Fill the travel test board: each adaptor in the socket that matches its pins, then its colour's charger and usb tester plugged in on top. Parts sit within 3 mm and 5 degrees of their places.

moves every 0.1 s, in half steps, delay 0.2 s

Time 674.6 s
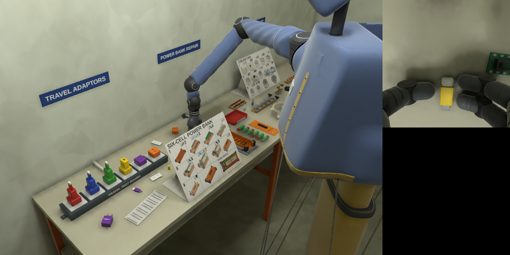C533 R499783662500600501558499582028t500474659i515524660m485524660e571628704

Rt500504500i500495500m500495500
Ri500495500m500495500
Ri500495500m500495500
Rt500503500i500495500m500495500
Rt500499500i500500501m500499500
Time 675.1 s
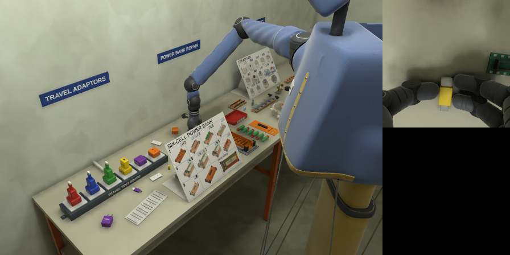C533 R499783662500600501558499582017t500479658i515518660m485518660e571628704

Rt500504498i500497498m500497498
Rt500509495i500493496m500493496
Rt500513493i500490495m500490495
Rm500490495
Rt500513494i500489495m500489495
R501496498
R501478498m500489495
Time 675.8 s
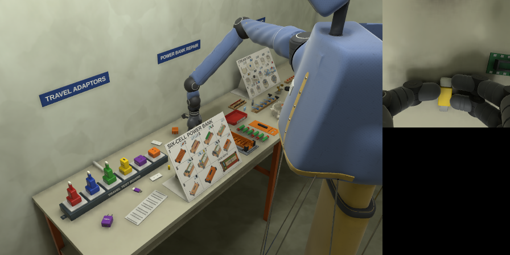C533 R499783662500600501558499582013t500481657i515516659m485516659e571628704

R500456496
R494428490498508503500
R487410483495516504500
R470400468493526505500e519474507
R452400451490536506500e497470501
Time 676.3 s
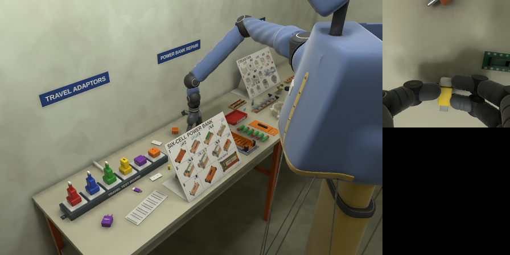C533 R498770661498600499562502578013t500481658i515516659m485516659e577624706

R439408439489544507500e488478497
R433418433485550505500
R428432430483556506500
R425446426477562507500
R426460424473568507500
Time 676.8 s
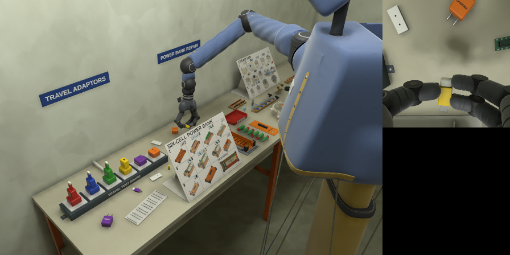C533 R484749647491599491585512550013t500481658i515516659m485516659e574618706

R426470424469574505500e475506492
R426476424464578502500
R429482428461580500500
R434486434455582497500
R439486439452582495500
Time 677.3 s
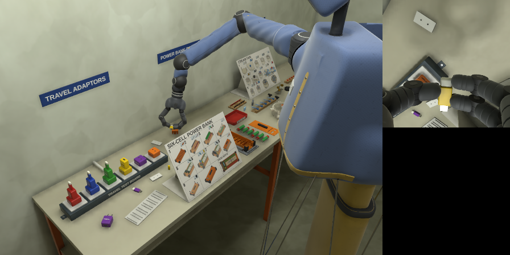C533 R464740627477594475597519483013t500481658i515516659m485516659e567621703

R442488441447582492500e503528499
R444490442442582489500
R446492445437578484500
R451492448437576481500
R454492452433572479500
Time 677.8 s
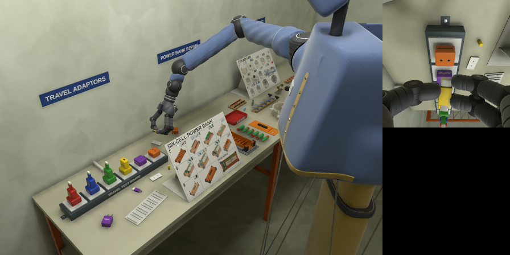C533 R446737609459580456553481417013t500481658i515516659m485516659e566629702

R456492453428570476500e505542496
R456494456426566473500
R457494459425562470500
R460496458421556468500
R461496459418552466500
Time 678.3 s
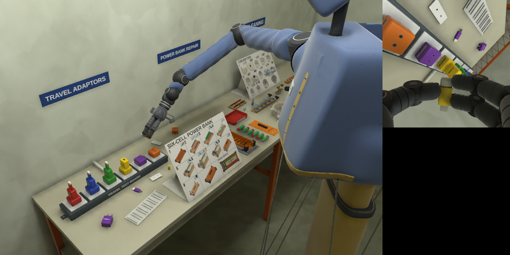C533 R433735597445559441490425434013t500481658i515516659m485516659e566640700

R462496462417548463500e492562482
R462496462415544459500
R460496461415538459500
R463500460411532457500
R461498459410526456500
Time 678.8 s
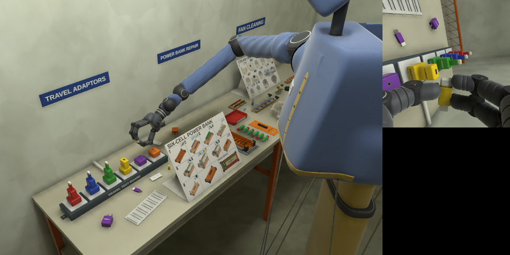C533 R422734586436533431445417512013t500481658i515516659m485516659e563657695

R461500459411522457500e485592454
R463506457412516456500
R463512460418510459500
R475524471441506470500
R489530484463504483500
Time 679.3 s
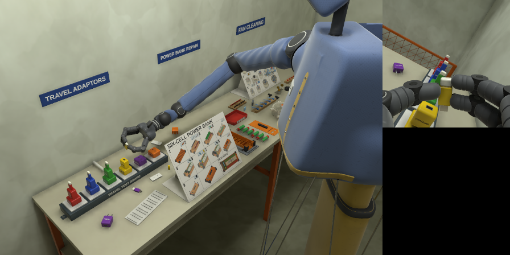C533 R412734576432508427428472564013t500481658i515516659m485516659e560680683

R499522495481502493500
R502512497
R500504496498502499500
hold
hold
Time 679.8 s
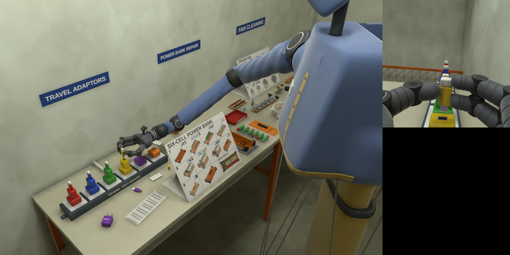C533 R410739574431498427427498569013t500481658i515516659m485516659e560689677

R503496499
hold
hold
hold
R502498497500498500500
R503500499
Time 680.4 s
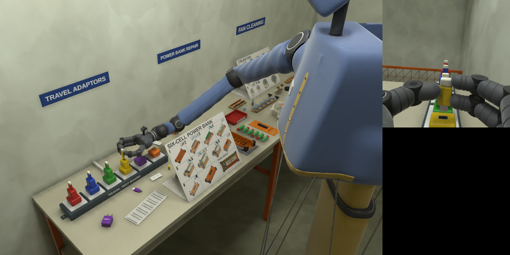C533 R410739573431498428428498569013t500481658i515516659m485516659e560689677

R503504499503498499500
R504504500503498499500e493494500
R504504498e491496499
R504508498e493502496
R502508497e497506494
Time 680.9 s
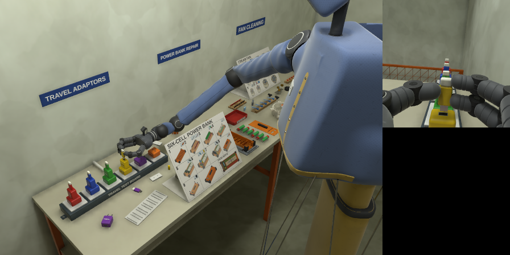C533 R410741574432499427427498568013t500481658i515516659m485516659e559688677

Re499506495
R500500496
hold
hold
R503500499
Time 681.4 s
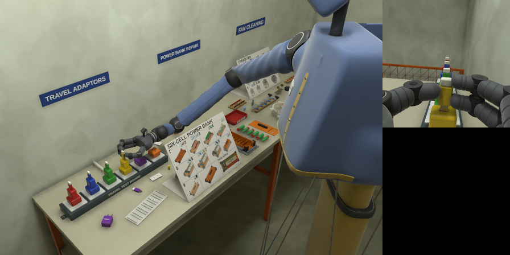C533 R410742573432499427427498568013t500481658i515516659m485516659e559689677

R503502499
hold
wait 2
R503504499t500515491i500487494m500486493
R503510499t500521487i500482491m500482490
R504514498t500522486m500481490
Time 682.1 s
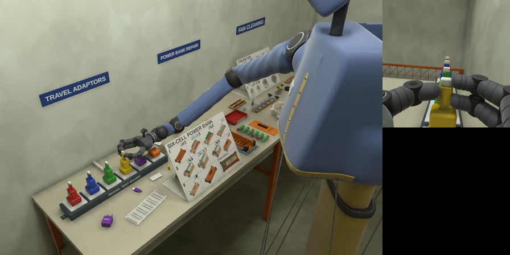C533 R410743574432499427427498568012t500481658i515516659m485516659e559690676

R504514498i500481490m500480489
R504514498t500523485
R504512498
hold
hold
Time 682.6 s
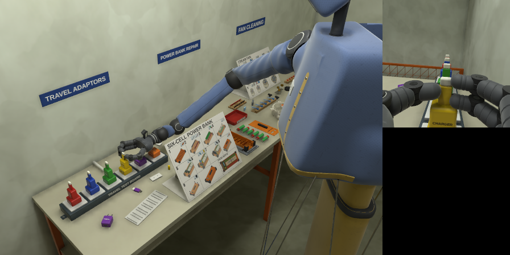C533 R410745574432499427427498568012t500481658i515515660m485516660e559691675

hold
R504504498t500512493i500490495m500489495
R504500498t500501500i500499500m500499500
R504498498t500498500i500501500m500501500
Rt500497500i500503500m500503500
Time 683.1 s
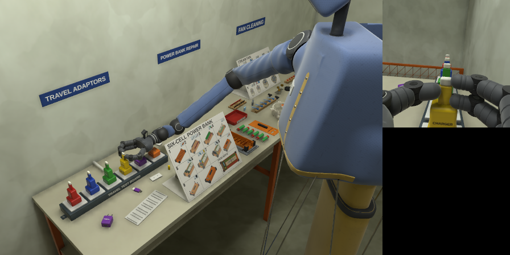C533 R410745574432499427427498568013t500481658i515515660m485516660e559691676

R502498497t500497499i500504499m500504499
Rt500493500i500509500m500509500
Rt500493500m500511500
Rt500496500m500511500
Rt500499500m500508500
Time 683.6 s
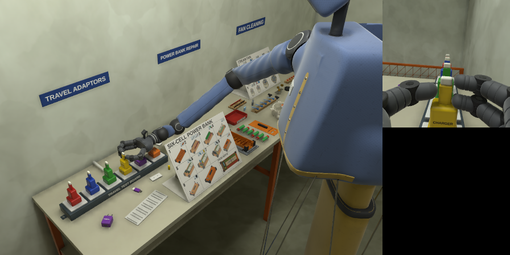C533 R410746574432500427427498568030t500473658i515524660m485525660e559691676

Rm500501500
Rm500498500
Rm500496500
hold
R502496497
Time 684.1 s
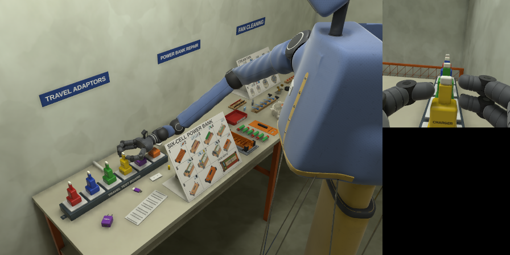C533 R410745574432499427427498568032t500472658i515526660m485528660e559691676

hold
R502496497
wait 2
R510480506t500491501i500509500m500509501
R520462514t500489504i500511504m500511504
R526436511506500497500e518450541
R524420491515500495500e508432546
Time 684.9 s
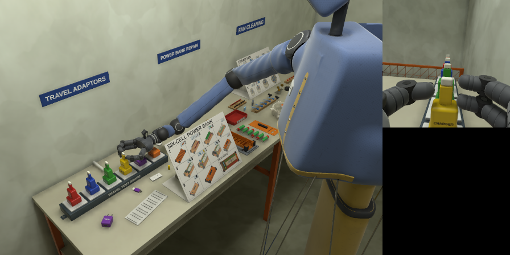C533 R411743575432499427427498568038t500469659i515529660m485529660e561689678

R504418449529500489500
R490436406541498482500i500501500
R479452386549498480500
R479470386553496477500e398442473
R481480389554494476500e385456451
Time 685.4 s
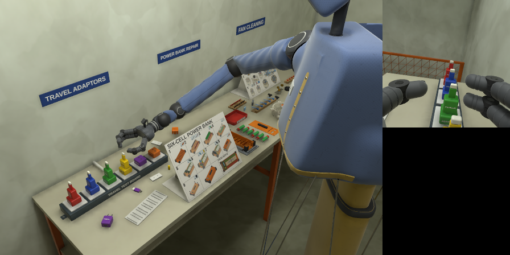C533 R412726560433526430426487566053t500462662i515537664m485537664e553672684

R481484398554494476500e377464433
R485492403552492475500
R484494409549490475500
R484502416546490476500
R485512419545490475500e367438376
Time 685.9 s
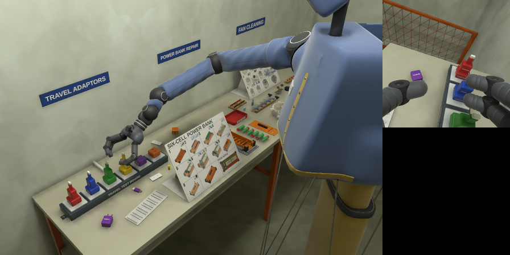C533 R408724537444563446420475554053t500461662i515537664m485537664e522662665

R486520425542490476500e376440367
R487528432540490475500e391446362
R489536436538490474500e403458353
R489542443536490475500e415462348
R493554449533490475500e428466349
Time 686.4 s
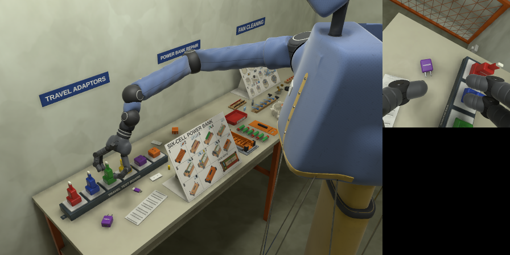C533 R404732516465589472410476535053t500461662i515537664m485537664e493648631

R492558454533490475500e439466344
R494558459529490478500e450480343
R493562464527490478500
R496566467527492478500
R498566468525492482500
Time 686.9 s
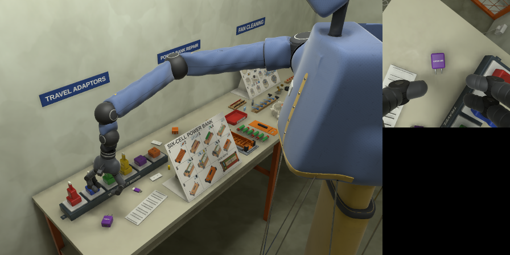C533 R402747506486599495403488521053t500461662i515537664m485537664e479642593

R497564470521492484500
R496564475518492485500
R499554481513494489500
R503544488507498495500
R503530499
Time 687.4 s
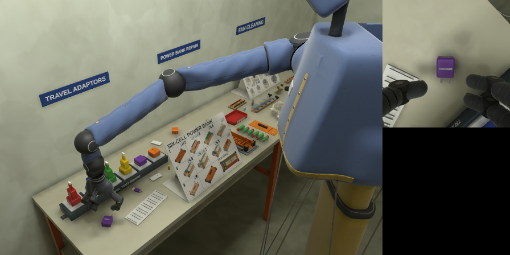C533 R401763500501599511401499513053t500461662i515537664m485537664e480648555

R503518499502500501500
hold
hold
hold
hold
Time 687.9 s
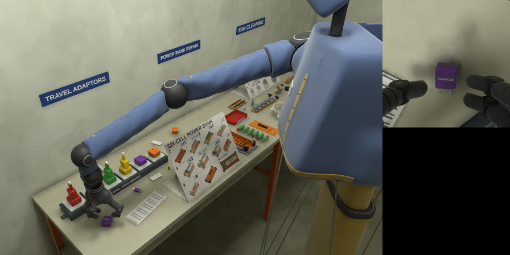C533 R401769500502599514401500513053t500461662i515537664m485537664e481650550

hold
hold
hold
R504500500
R506500501
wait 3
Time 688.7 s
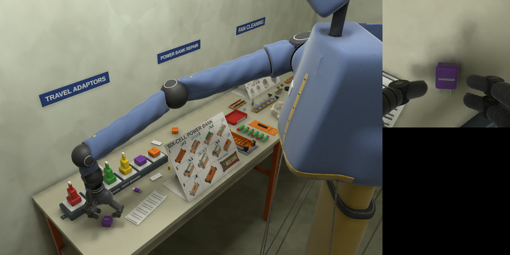C533 R401770500502599514401500513053t500461662i515537664m485537664e481651551

R504516498
R504534498
R505542496
R501536498502498501500
R503526499
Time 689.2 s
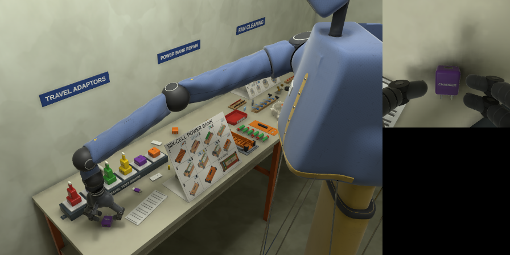C533 R401776500502599514401501513053t500461662i515537664m485537664e483654546

R504518498
R503508499
R505504499
hold
hold
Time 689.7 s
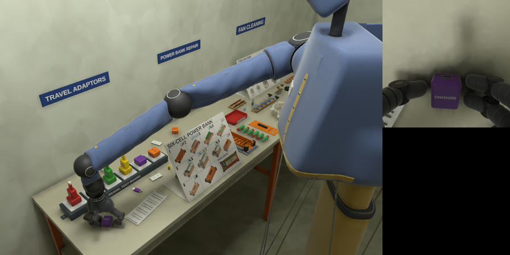C533 R401781500502599514401500512053t500461662i515537663m485537664e485657542

hold
hold
hold
Rt500505496i500495497m500495496
hold
hold
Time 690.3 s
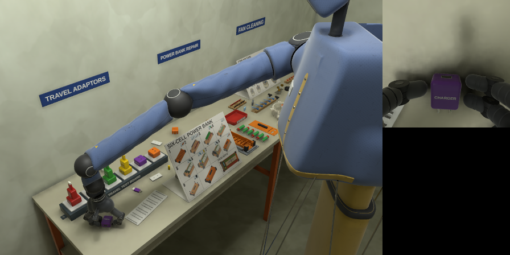C533 R401781500501599514401500512051t500462662i515536663m485536663e485657542

Rt500502499i500497499m500497499
Ri500495500m500495500
Rt500501500
Rt500497502i500495500m500495500
Ri500495500m500495500
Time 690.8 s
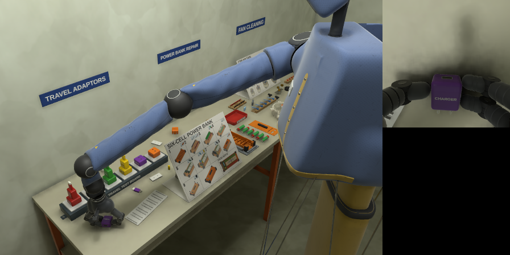C533 R401781500502599514401500512039t500467658i515528660m485528660e485657542

Ri500495500m500495500
Ri500495500m500495500
Ri500495500m500495500
Rt500505498i500497498m500497499
Rt500516494i500490495m500491495
Rt500525488i500484491m500484491
